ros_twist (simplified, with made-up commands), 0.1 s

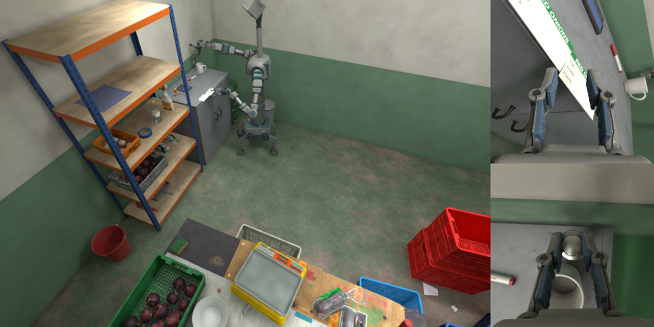R 764 -369 141, 52 -18 -83, -33 -95 0, 23. L 503 203 38, 87 -37 -33, 5 -60 80, 36. Base. Camera 185 2451 1419, -1 -67 -74, -100 1 0

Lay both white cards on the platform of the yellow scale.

right_twist: {linear: {x: -0.017, y: 0.007, z: 0.128}, angular: {x: 0.00, y: 0.00, z: 0.00}}
right_gripper: {position: 0.000}
left_twist: {linear: {x: 0.000, y: 0.001, z: -0.003}, angular: {x: 0.00, y: 0.00, z: 0.00}}
left_gripper: {position: 0.036}
cmd_vel: {linear: {x: 0.000, y: 0.000}, angular: {z: 0.00}}
